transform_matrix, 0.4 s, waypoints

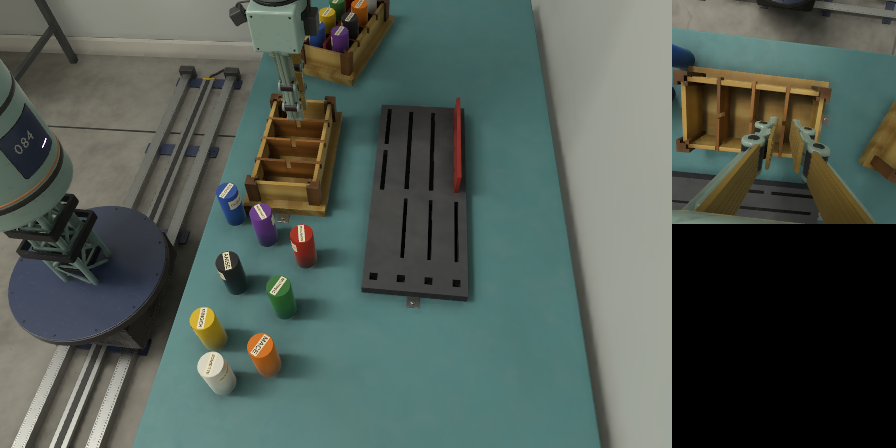R 740 70 87, 1 0 -100, 1 100 0, 21. Camera 968 -684 775, -13 56 -82, 99 14 -5
matrix: -1.000 0.010 0.007 0.740 0.010 1.000 0.003 0.070 -0.007 0.003 -1.000 0.087; gripper: 0.021

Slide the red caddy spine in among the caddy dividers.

matrix: -0.969 0.248 0.006 0.792 0.248 0.969 0.002 0.072 -0.005 0.003 -1.000 0.106; gripper: 0.027
